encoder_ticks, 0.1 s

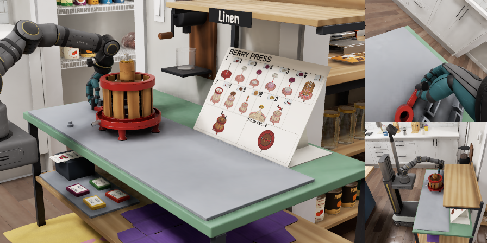R joints -42 64 -51 59 64 85 -94, 517 201 43, -15 -33 -93, -7 94 -32, 18, tips 12 24 104, 18 55 105, 3 54 105. Torso joints 494. Base. Camera -357 -1504 558, 57 76 -30, 80 -60 0
1566,2779,1465,2720,2781,3018,979,18,12,24,104,18,55,105,3,54,105,494,0,0,2048

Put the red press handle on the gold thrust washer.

1506,2740,1461,2803,2772,2991,975,3,14,35,101,18,49,103,3,50,104,494,0,0,2048
